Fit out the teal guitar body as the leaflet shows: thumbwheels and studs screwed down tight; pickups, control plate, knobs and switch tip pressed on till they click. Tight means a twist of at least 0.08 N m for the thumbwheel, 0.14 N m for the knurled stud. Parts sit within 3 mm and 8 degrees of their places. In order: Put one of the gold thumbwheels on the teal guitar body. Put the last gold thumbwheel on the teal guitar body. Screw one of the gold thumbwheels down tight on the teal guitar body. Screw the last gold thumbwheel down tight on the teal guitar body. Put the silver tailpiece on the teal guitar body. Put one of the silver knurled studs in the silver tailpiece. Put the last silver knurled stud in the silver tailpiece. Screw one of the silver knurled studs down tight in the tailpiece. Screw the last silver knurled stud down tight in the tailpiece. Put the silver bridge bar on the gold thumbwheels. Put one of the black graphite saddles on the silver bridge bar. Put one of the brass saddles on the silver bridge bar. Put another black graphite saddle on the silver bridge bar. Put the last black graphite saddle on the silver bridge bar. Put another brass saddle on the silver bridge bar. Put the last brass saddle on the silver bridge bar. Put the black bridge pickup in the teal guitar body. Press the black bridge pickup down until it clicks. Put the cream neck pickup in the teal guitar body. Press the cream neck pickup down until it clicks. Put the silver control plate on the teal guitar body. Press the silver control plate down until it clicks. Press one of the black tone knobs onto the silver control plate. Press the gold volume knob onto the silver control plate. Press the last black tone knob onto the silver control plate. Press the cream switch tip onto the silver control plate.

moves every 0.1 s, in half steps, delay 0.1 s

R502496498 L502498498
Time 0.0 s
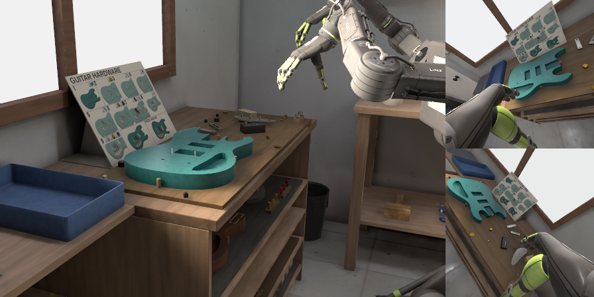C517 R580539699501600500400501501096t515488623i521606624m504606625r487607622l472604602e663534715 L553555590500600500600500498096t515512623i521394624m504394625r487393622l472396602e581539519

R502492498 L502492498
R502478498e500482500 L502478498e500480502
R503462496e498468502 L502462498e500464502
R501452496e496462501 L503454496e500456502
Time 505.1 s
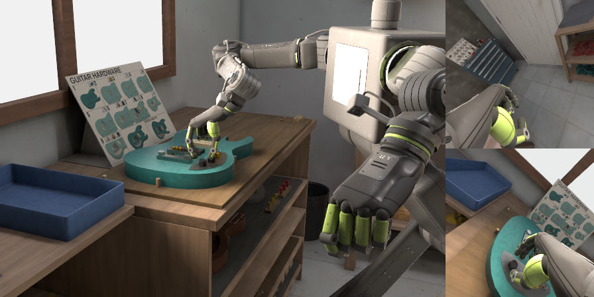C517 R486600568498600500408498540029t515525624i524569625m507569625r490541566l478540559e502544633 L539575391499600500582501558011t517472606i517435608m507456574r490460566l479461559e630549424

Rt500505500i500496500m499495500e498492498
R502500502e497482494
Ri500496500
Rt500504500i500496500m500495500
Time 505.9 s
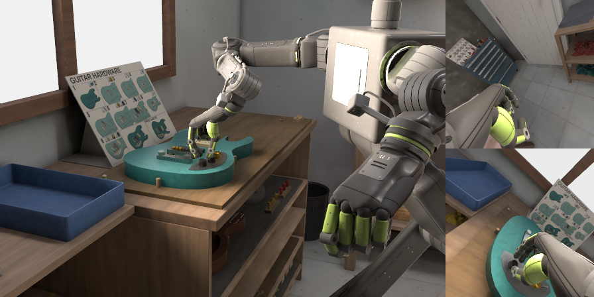C517 R486600568498600500408498540011t515533624i524560625m506559625r490540566l478540559e502541633 L539575392499600500582501558011t517472606i517435608m507456574r490460566l479461559e630549424

Rt500504500i500495500m500495500
Rt500504500i500495500m500495500
R500500502t499504500i500495500m500495500
R499504504500500498500t499504500i500495500e498490498
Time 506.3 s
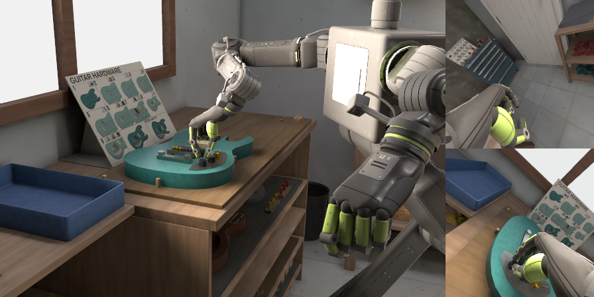C517 R486600567498600500408498540000t515538624i524554626m506552625r490540566l478540559e502541633 L539575391499600500582501558011t517472606i517435608m507456574r490460566l479461559e630549424

R499508504499500496500t500504500i500496500e500490502
R499508504t500501500i500499500
R499506504498500498500t501507497i499496498m500496498r500500499l501500499
R499510504t501513495i498493497m500494497r500500497l501500498
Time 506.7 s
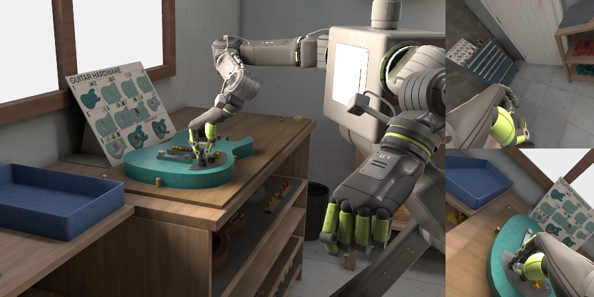C517 R486602568500600500408500540000t515540624i524551625m506550625r490540566l478540559e502540633 L539575391499600500582501558011t517472606i517435608m507456574r490460566l479461559e630549424

Rt502515494m500493497
Rt501509497i499496498m500497499r500500497l500500497
Rt501508498i499496499r500500497
Rr500501498
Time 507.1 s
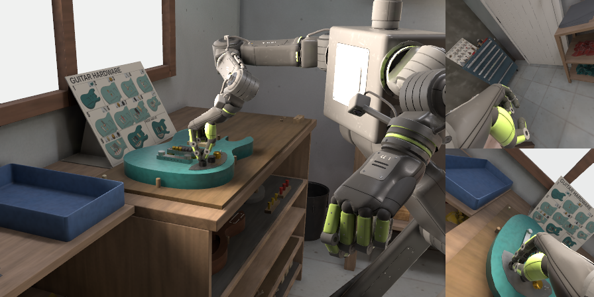C517 R486602568500600499408501540000t515540624i524551625m507548624r490540562l479540556e502540633 L539575391499600500582501558011t517472606i517435608m507456574r490460566l479461559e630549424

hold
R502500502t501506498i499498499m499500500
R501486504t500499499i501507501m500507501r500500502l501500502
R484468502t500490500i501510500m500514501r500501503l500500503
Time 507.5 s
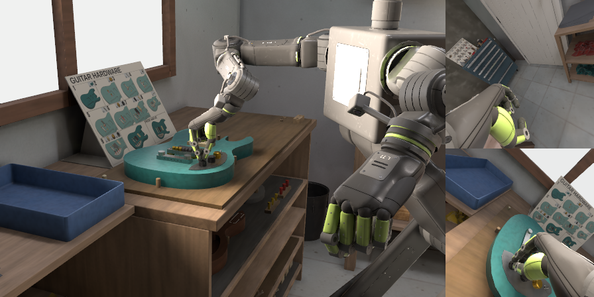C517 R486601568501600500408501540000t515541624i524552626m506550625r490541562l479540556e502540634 L539575392499600500582501558011t517472606i517435608m507456574r490460566l479461559e630549424

R452452500t500487501i501513501m500514501r500501503l500499504
R417456499i499510499m500511500r500500502l500500502
R389474500t500494500m500505500e495480491
R371488499r500499501e492484481
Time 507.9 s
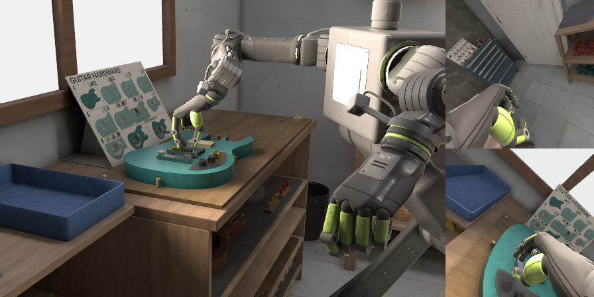C517 R470593568501600500408501540021t515529625i524564625m506565625r490541565l478539559e502535634 L539575392499600500582501558011t517472606i517435608m507456574r490460566l479461559e630549424

R365494498i500501500r500499501l500500501e488494468
R365498498e485498458
R367502499
R373510497
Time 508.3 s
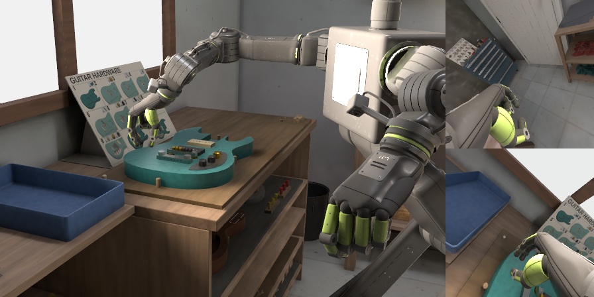C517 R440593567502600500408502540022t515528624i524566625m506565625r490540566l478539560e499534625 L539575391499600500582501558011t517472606i517435608m507456574r490460566l479461559e630549424

R383530499
R409544500
R447548501
R476542501
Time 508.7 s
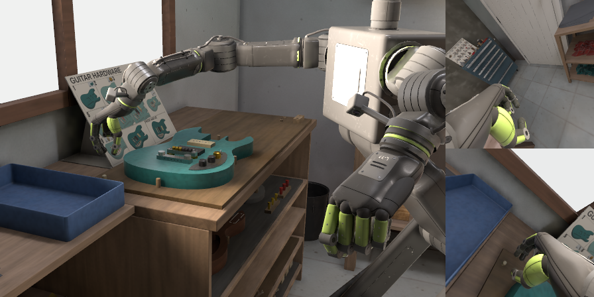C517 R421601567502600500408501540022t515528624i524565625m506565625r490540566l478539560e497541612 L539575391499600500582501558011t517472606i517435608m507456574r490460566l479461559e630549424

R492530501
R500516502
R502506500
hold
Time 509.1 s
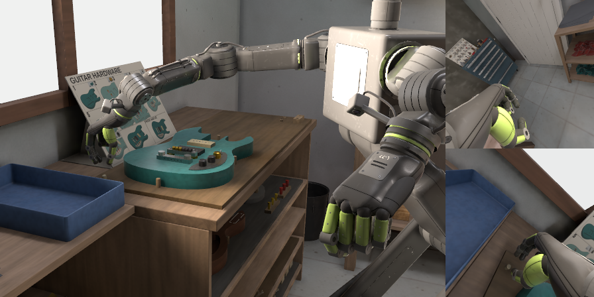C517 R419606567501600500408501540022t515528624i524565625m506565625r490540566l478539560e497543611 L539575392499600500582501558011t517472606i517435608m507456574r490460566l479461559e630549424

hold
hold
R502522502e501504494
R501542504
R501544504
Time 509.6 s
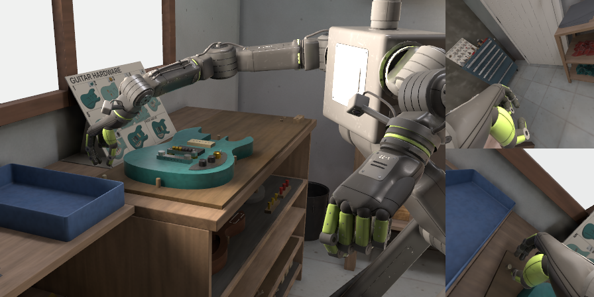C517 R420609567501600500408500539022t515528624i524565625m506565625r490540566l478539560e497545609 L539575391499600500582501558011t517472606i517435608m507456574r490460566l479461559e630549424

R499536504
R502522502
R502510502
hold
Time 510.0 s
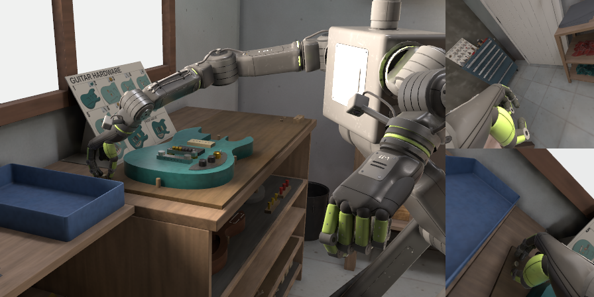C517 R419616567501600500408501540022t515528624i524565625m506565625r490540566l478539560e497548608 L539575391499600500582501558011t517472606i517435608m507456574r490460566l479461559e630549424

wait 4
R502496500
hold
hold
hold
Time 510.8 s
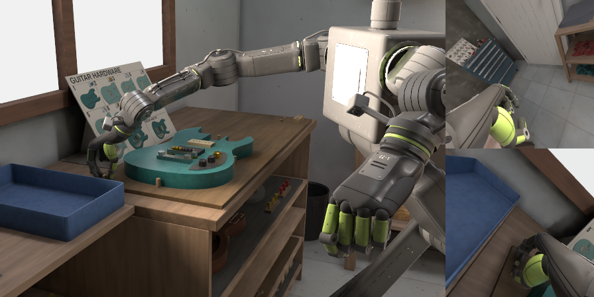C517 R419616567500600500408500540022t515528624i524565625m506565625r490540566l478539560e497548608 L539575391499600500582501558011t517472606i517435608m507456574r490460566l479461559e630549424

Rt500505500i500495500m500495500
R502500502
Ri500495500m500495500
Rt500504500i500495500m500495500
Rt500504500i500495500m500495500
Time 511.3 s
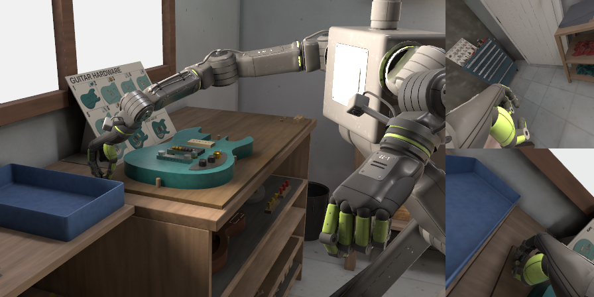C517 R419617567500600500408500540011t516533624i524560625m506559625r490540566l478539560e497548608 L539575391499600500582501558011t517472606i517435608m507456574r490460566l479461559e630549424

Ri500495500m500495500
Rt499504500i500495500m500495500
Rt499499500i500495500m500500499
Rt500502499i500498499m500498499
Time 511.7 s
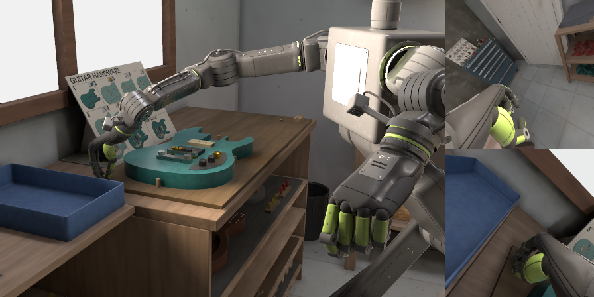C517 R419616567500600500408500540006t515535625i524555626m506556626r490540566l478539560e497548608 L539575391499600500582501558011t517472606i517435608m507456574r490460566l479461559e630549424

R502494502t501510496i499497498m500495497r500500499l501500499
R502486502t502518494i498495497m499492496r500500497l501500497
R502472502t502515495m499493497
R502462502r500500497
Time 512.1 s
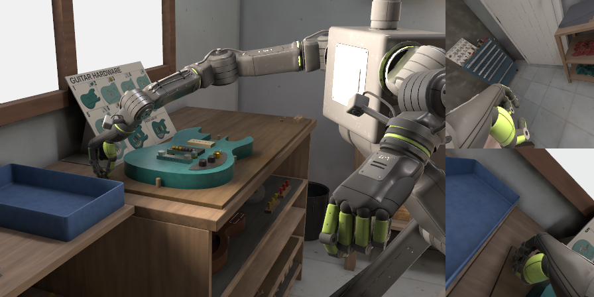C517 R419614567500600500408500540002t516537624i524554625m506555625r490540564l479539558e497547609 L539575391499600500582501558011t517472606i517435608m507456574r490460566l479461559e630549424

R501444504t501512496m500493497r500500497l501500497
R505430505
R525424511500504500500r500500497e497456526
R548426518502510500500r500501497l500500498
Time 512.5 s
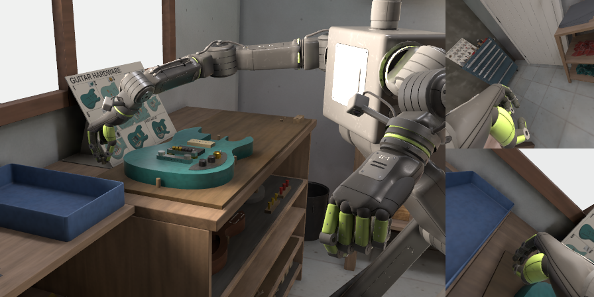C517 R421600567500600500409500541003t516537624i524555625m506555625r490540561l479539555e497540614 L539575391499600500582501558011t517472606i517435608m507456574r490460566l479461559e630549424

R579442531502516500500t501513496i498493498l500500498
R606464540502520500500t501515495i498492497m499492496r500501497l500500498
R621482548502524500500t501517494i498491497m499491496l500501498e521484573 Le500500498
R627494549502524500500t501518493i498491496m499490495r500501498e522488565
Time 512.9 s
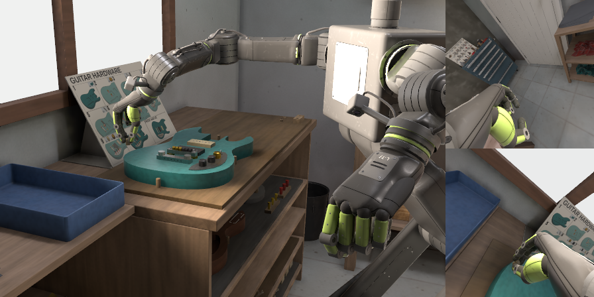C517 R442591575499600501415498553002t516538624i523554625m506555625r490541557l479540552e500534629 L539575392499600500582501558011t517472606i517435608m507456574r490460566l479461559e630549424

R631500549504524501500e523498557 Le496506499
R629498547502526500500i498491496r499502499l500501499e522498549
R629502547502526500500e519478539
R629502547504524501500e516450528
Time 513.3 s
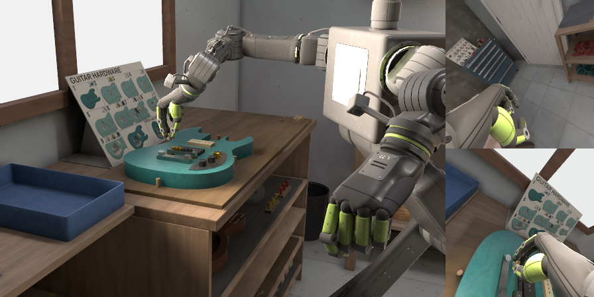C517 R469591585497600503426496567002t516538624i523554625m505554625r490542556l478541551e505532640 L539575391499600500582501558011t517472606i517435608m507456574r490460566l479461559e630549424

R629506549504524501500e514440516
R623516548502526500500e510450503
R596524537502520500500e502478500
R563534524502512498500e495508493
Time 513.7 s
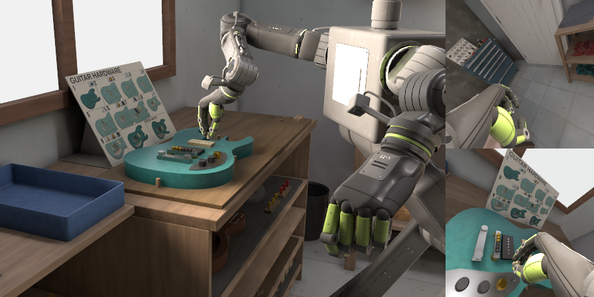C517 R494593593495600505438493578002t516538624i523554625m505554625r490543556l478541551e507523642 L539575391499600500582501558011t517472606i517435608m507456574r490460566l479461559e630549424

R530534514
R509522505500504498500t499514495i499492497m500492497l500501500
R502512502t499511496i499494498m500494497
hold
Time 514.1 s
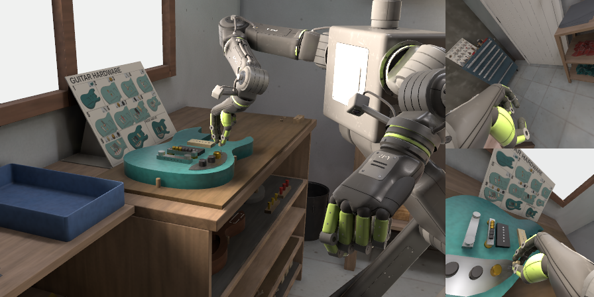C517 R498599595497600506441493580002t515538624i524554625m506555626r490543556l478542551e506526641 L539575392499600500582501558011t517472606i517435608m507456574r490460566l479461559e630549424

hold
hold
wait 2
R500500502
R498500502
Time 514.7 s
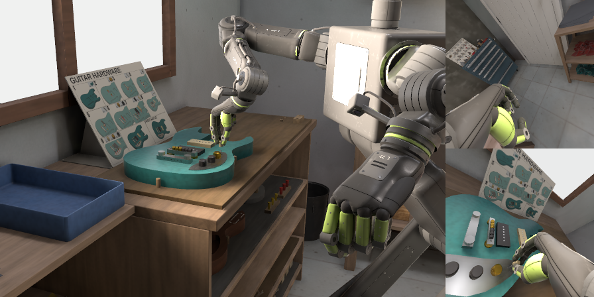C517 R498599595497600506441493580002t515537624i524554625m506555625r490543556l478542551e506526641 L539575392499600500582501558011t517472606i517435608m507456574r490460566l479461559e630549424

hold
hold
hold
R504500503
R504502503500500502500
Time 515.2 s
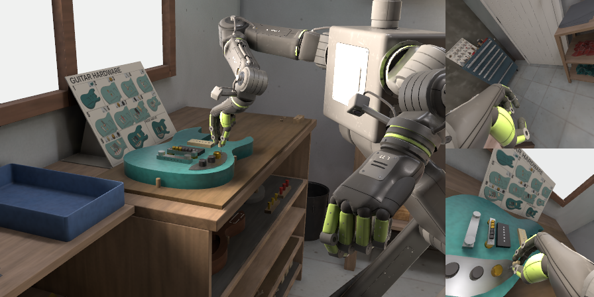C517 R498599595497600506441494580002t515537624i524554625m506555625r490543556l478542551e506526641 L539575392499600500582501558011t517472606i517435608m507456574r490460566l479461559e630549424

R504506501
R502506500
R500504502
R500504502
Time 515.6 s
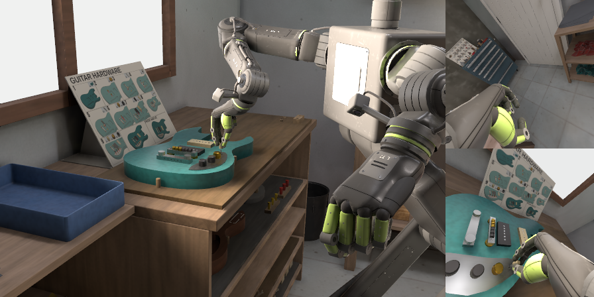C517 R498600595496600506441493580002t515537624i524554625m506555625r490543556l478542551e506527641 L539575391499600500582501558011t517472606i517435608m507456574r490460566l479461559e630549424

R500506502
R502504502
R502502502
R502502502
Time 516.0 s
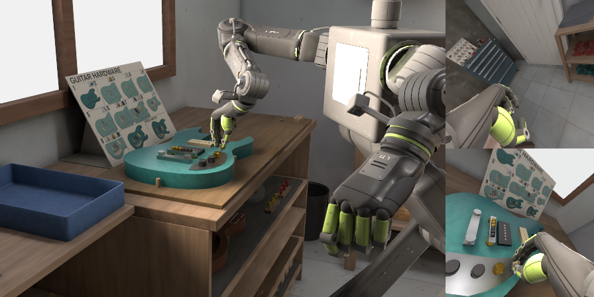C517 R498601595496600506441493580002t515538624i524554625m506555625r490543556l478542551e506527641 L539575392499600500582501558011t517472606i517435608m507456574r490460566l479461559e630549424

hold
hold
R500500502t499513495i498492497m500492496
Rt500515495m500491496
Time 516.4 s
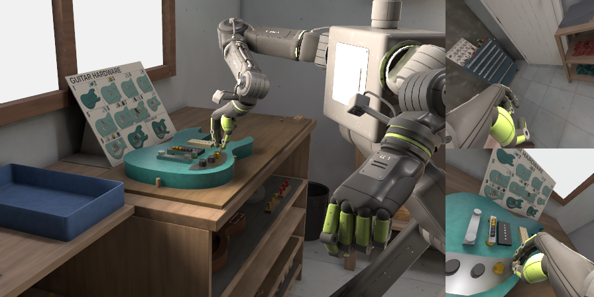C517 R499601595496600506441493580002t515538624i524554625m506555625r490543556l478542551e506527641 L539575391499600500582501558011t517472606i517435608m507456574r490460566l479461559e630549424

Rt500517493i498491496m500490495
Rt500512496i498494498m500493497
hold
R502502502
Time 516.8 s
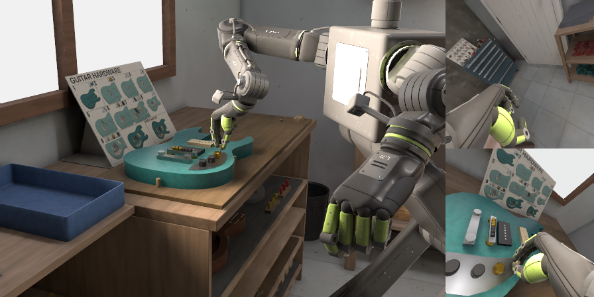C517 R498601595496600506441493580002t515537624i523554625m506555625r490543556l478542551e506527641 L539575392499600500582501558011t517472606i517435608m507456574r490460566l479461559e630549424

Rt500514495i499493497m500492496
R500504502t500516494i498492496m500491495
R500504502t500517493i498491496m499490495
hold
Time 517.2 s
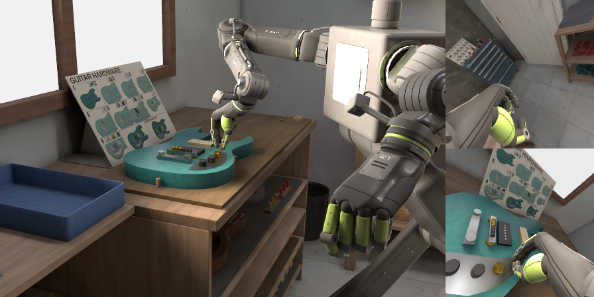C517 R498601595496600506441493580002t515537624i523554625m507555625r490543556l478542551e506527641 L539575392499600500582501558011t517472606i517435608m507456574r490460566l479461559e630549424

hold
R500500502t501517494
R500498502500500498500
R500498502
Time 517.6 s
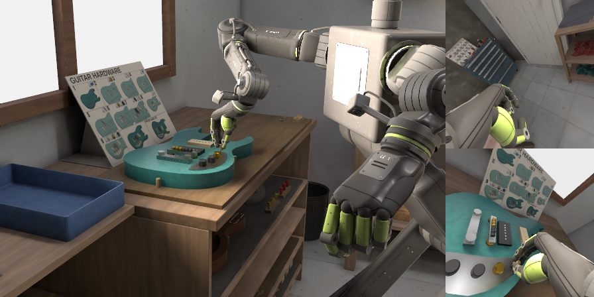C517 R498601595497600506441493580002t514538624i523554625m505555625r490543556l478542551e506527641 L539575392499600500582501558011t517472606i517435608m507456574r490460566l479461559e630549424

Rt501511497i499494498m500493497
R500500502
R500502502
Rt500512496
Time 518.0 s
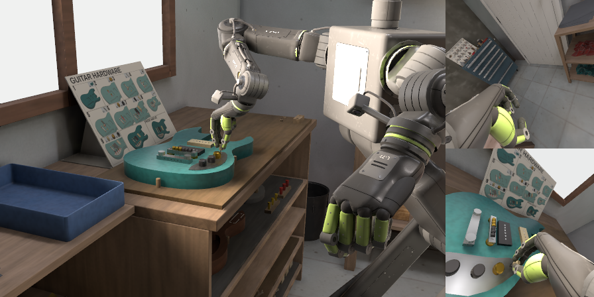C517 R498601595497600506441493580002t515537624i524553625m505555625r490543556l478542551e506527641 L539575391499600500582501558011t517472606i517435608m507456574r490460566l479461559e630549424

Rt501513495m500492496
Rt501515494i498493497m500491496
Rt501516493i498492496m500490495
R500502500t501517493i498491496
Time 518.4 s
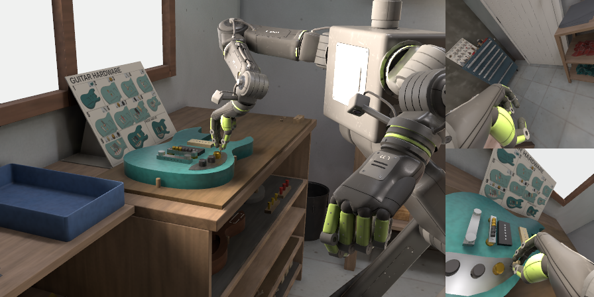C517 R498601595497600506441493580002t515538624i524553625m506555625r490543556l478542551e506527641 L539575392499600500582501558011t517472606i517435608m507456574r490460566l479461559e630549424

hold
R502500502
hold
hold
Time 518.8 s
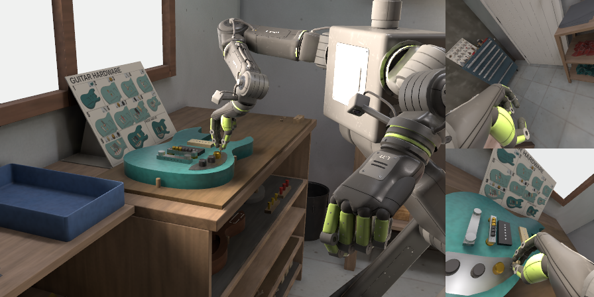C517 R499601595497600506441493580001t515538623i524553624m506555625r490543556l478542551e506527641 L539575392499600500582501558011t517472606i517435608m507456574r490460566l479461559e630549424

hold
R499500504
R497502504
R498502502t501514495i498493497m500491495
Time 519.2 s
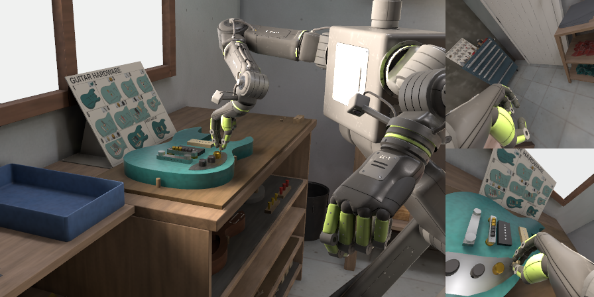C517 R498601595497600506441493580001t515538623i524553624m506555625r490543556l478542551e506527641 L539575391499600500582501558011t517472606i517435608m507456574r490460566l479461559e630549424

R498500500t501512496i498494498m500492496
R500500498t502514496m499491496
R502500498t502516494i497492497m499490495
R504500501t502518493
